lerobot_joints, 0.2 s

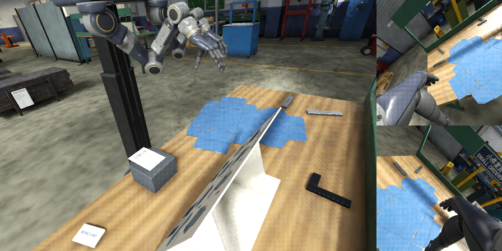R joints -66 48 51 112 -44 -97 -11, 468 -58 293, 0 0 -100, 100 0 0, 96, tips 15 -12 123, 21 106 124, 4 106 125, -13 107 122, -28 104 102. L joints 85 41 -71 132 41 -97 19, 384 279 264, 0 0 -100, -100 0 0, 96, tips 15 12 123, 21 -106 124, 4 -106 125, -13 -107 122, -28 -104 102. Torso joints 676. Base. Camera 745 -828 521, -39 75 -53, 91 42 -8
{"right_j1.pos": -66.5, "right_j2.pos": 48.3, "right_j3.pos": 50.8, "right_j4.pos": 111.8, "right_j5.pos": -43.9, "right_j6.pos": -97.2, "right_j7.pos": -10.7, "right_grip.pos": 100, "right_thumb_x.pos": 14.9, "right_thumb_y.pos": -12.0, "right_thumb_z.pos": 123.1, "right_index_x.pos": 21.1, "right_index_y.pos": 105.6, "right_index_z.pos": 124.2, "right_middle_x.pos": 3.9, "right_middle_y.pos": 106.3, "right_middle_z.pos": 125.3, "right_ring_x.pos": -12.6, "right_ring_y.pos": 106.7, "right_ring_z.pos": 121.6, "right_little_x.pos": -28.2, "right_little_y.pos": 104.3, "right_little_z.pos": 102.2, "left_j1.pos": 84.7, "left_j2.pos": 41.2, "left_j3.pos": -71.4, "left_j4.pos": 132.2, "left_j5.pos": 41.0, "left_j6.pos": -97.1, "left_j7.pos": 19.4, "left_grip.pos": 100, "left_thumb_x.pos": 15.0, "left_thumb_y.pos": 12.0, "left_thumb_z.pos": 123.1, "left_index_x.pos": 21.1, "left_index_y.pos": -105.7, "left_index_z.pos": 124.2, "left_middle_x.pos": 4.0, "left_middle_y.pos": -106.2, "left_middle_z.pos": 125.3, "left_ring_x.pos": -12.5, "left_ring_y.pos": -106.9, "left_ring_z.pos": 121.5, "left_little_x.pos": -28.2, "left_little_y.pos": -104.4, "left_little_z.pos": 102.2, "t1.pos": 675.8, "forward.pos": 0.0, "left.pos": 0.0, "turn_left.pos": 0.0}

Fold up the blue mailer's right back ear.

{"right_j1.pos": -66.7, "right_j2.pos": 48.2, "right_j3.pos": 50.7, "right_j4.pos": 112.4, "right_j5.pos": -44.0, "right_j6.pos": -97.4, "right_j7.pos": -10.8, "right_grip.pos": 100, "right_thumb_x.pos": 14.9, "right_thumb_y.pos": -12.0, "right_thumb_z.pos": 123.1, "right_index_x.pos": 21.1, "right_index_y.pos": 105.6, "right_index_z.pos": 124.3, "right_middle_x.pos": 3.9, "right_middle_y.pos": 106.3, "right_middle_z.pos": 125.3, "right_ring_x.pos": -12.6, "right_ring_y.pos": 106.7, "right_ring_z.pos": 121.6, "right_little_x.pos": -28.2, "right_little_y.pos": 104.3, "right_little_z.pos": 102.2, "left_j1.pos": 85.0, "left_j2.pos": 41.1, "left_j3.pos": -71.5, "left_j4.pos": 132.8, "left_j5.pos": 41.1, "left_j6.pos": -97.3, "left_j7.pos": 19.5, "left_grip.pos": 100, "left_thumb_x.pos": 15.0, "left_thumb_y.pos": 12.0, "left_thumb_z.pos": 123.1, "left_index_x.pos": 21.1, "left_index_y.pos": -105.7, "left_index_z.pos": 124.2, "left_middle_x.pos": 4.0, "left_middle_y.pos": -106.2, "left_middle_z.pos": 125.3, "left_ring_x.pos": -12.5, "left_ring_y.pos": -106.9, "left_ring_z.pos": 121.5, "left_little_x.pos": -28.2, "left_little_y.pos": -104.4, "left_little_z.pos": 102.2, "t1.pos": 675.8, "forward.pos": 39.6, "left.pos": 8.5, "turn_left.pos": 1.0}
